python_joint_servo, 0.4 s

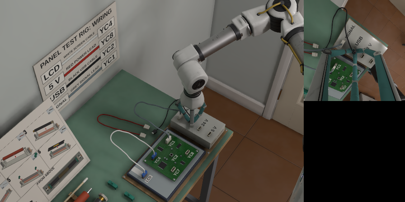R joints 106 50 -119 105 -91 77 59, 474 -238 72, 1 -13 -99, -100 9 -2, 6, tips 0 -10 197, 6 7 200, -6 7 200. Torso joints 390. Base. Camera 142 731 1437, 29 -56 -78, -89 -46 0
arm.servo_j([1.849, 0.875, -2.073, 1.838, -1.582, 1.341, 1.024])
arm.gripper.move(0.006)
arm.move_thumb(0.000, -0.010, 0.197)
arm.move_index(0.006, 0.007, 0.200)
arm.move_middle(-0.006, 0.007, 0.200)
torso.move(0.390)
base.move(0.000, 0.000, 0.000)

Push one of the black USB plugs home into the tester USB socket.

arm.servo_j([1.845, 0.872, -2.074, 1.832, -1.580, 1.341, 1.020])
arm.gripper.move(0.008)
arm.move_thumb(0.000, 0.004, 0.192)
arm.move_index(0.002, -0.013, 0.196)
arm.move_middle(-0.001, -0.014, 0.195)
